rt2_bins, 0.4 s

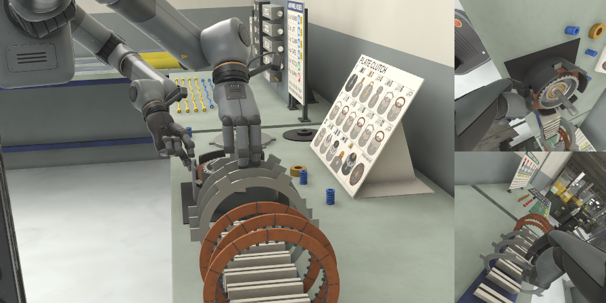R 376 -503 189, -1 -2 -100, -23 -97 2, 19, tips 16 29 123, 25 65 125, 6 65 125, -13 40 67. L 359 -135 122, 19 -98 7, 0 7 100, 0, tips 35 -78 95, 30 -110 121, 6 -40 65, -13 -38 59. Base. Camera 66 -1381 493, 29 91 -29, 95 -31 -4

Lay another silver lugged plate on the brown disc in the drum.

0 128 128 127 128 128 128 227 128 131 128 128 124 128 128 123 128 128 128 128 128 128 128 128 128 128 255 128 128 128 128 128 128 128 128 128 128 128 128 128 128 128
